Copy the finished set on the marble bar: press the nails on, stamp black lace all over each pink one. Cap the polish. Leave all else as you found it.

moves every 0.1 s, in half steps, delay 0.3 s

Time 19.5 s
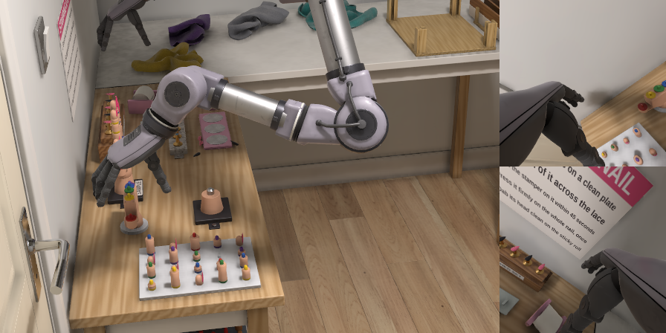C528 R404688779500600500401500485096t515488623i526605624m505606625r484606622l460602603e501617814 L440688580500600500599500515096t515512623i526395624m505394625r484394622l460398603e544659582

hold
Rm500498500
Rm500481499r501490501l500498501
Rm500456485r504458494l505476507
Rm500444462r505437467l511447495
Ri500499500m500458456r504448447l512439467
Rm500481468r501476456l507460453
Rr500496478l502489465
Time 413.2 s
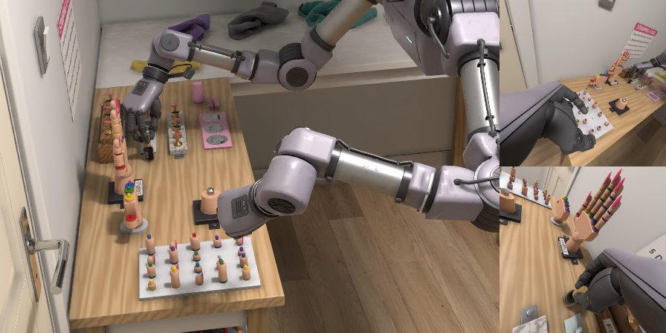C528 R426720703498600497443497418006t515535624i521554625m505558625r489540563l473538558e518685721 L494691564518569570598484490023t515480625i523427625m505457574r489460566l473462559e592665528

Rr500501497l500500498
R502504499
R504512500r500501497l500501498
R504516500502502499500
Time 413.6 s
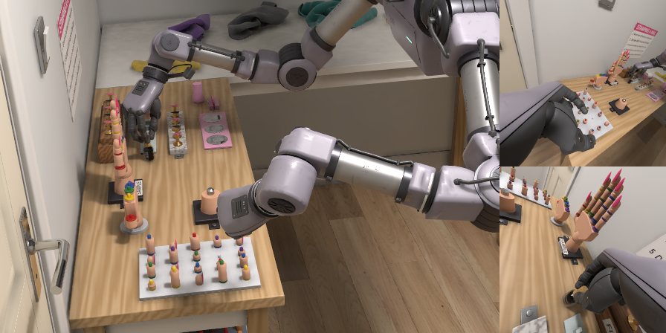C528 R426720703498600497443497418006t515535624i521554626m505558625r489540560l473538555e518685721 L494691564518569570598484490023t515480625i523427625m505457574r489460566l473462559e592665528

R504514500502504499500t502519493i499491496m500491496r500501498l500501498
R503514498501526497500t502521492i499490495m500490495l500501498
R503514498499562498500t503523491i499489495m500489495r500501499
R502514496499590498500l500501499
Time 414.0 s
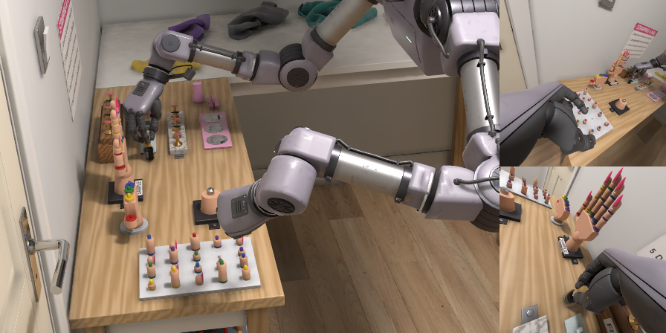C528 R426721703498600498442497418006t515535624i521554625m505558625r488541557l473539553e518686721 L494691564518569570598485490023t515480625i523427625m505457574r489460566l473462559e592664528

R502514496500600500500i499490496
R499514498502604499500r500501500
R499514498502600499500
R499514498502602499500
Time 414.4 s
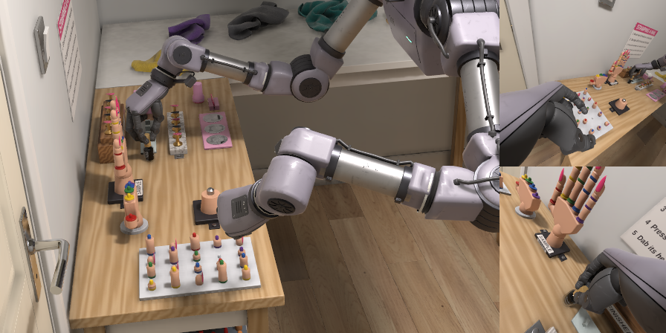C528 R426721703498600498411497454005t515535624i521554625m505558624r488542556l472540551e525691716 L494691564518569570598484490023t515480625i523427625m505457574r489460566l473462559e592665528

R499514498500604500500
R500514500500602500500
R500514500501602497500
R500512500502580499500
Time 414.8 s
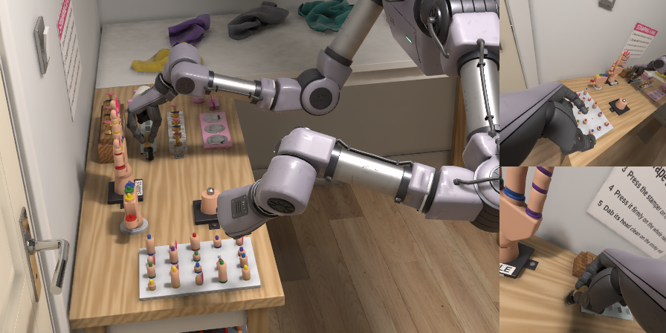C528 R425721703497600500403497526005t515535624i521554625m505558624r488543556l472540551e529693699 L494691564518569570598484490023t515480625i523427625m505457574r489460566l473462559e592665528

R503512501502542499500
hold
hold
R502512499
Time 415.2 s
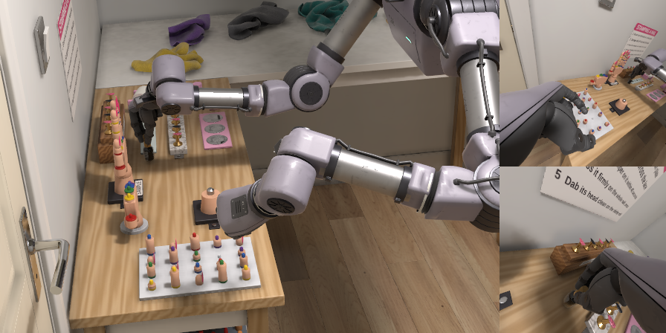C528 R425721703498600502437497577005t515535624i521553625m505558624r488543556l472540551e523686690 L494691564518569570598485490023t515480625i523427625m505457574r489460566l473462559e592665528

hold
hold
hold
R502504499
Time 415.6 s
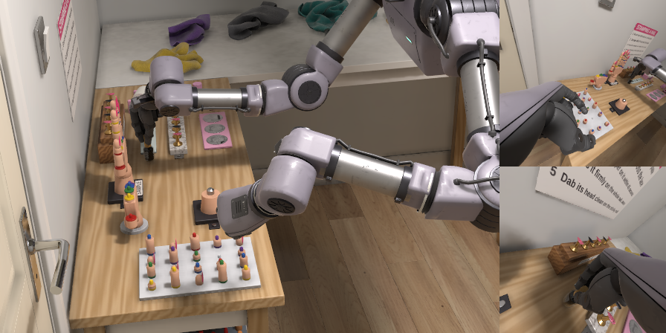C528 R425721703498600502438497578005t515535624i521553625m505558624r488543556l472540551e522686689 L494691564518569570598485490023t515480625i523427625m505457574r489460566l473462559e592665528

R500498500t502518494i499493498m500491497
R498498501t501506498i500497499m500497499
R498498501t500499500i500500499m500500499
Ri500500499m500500499
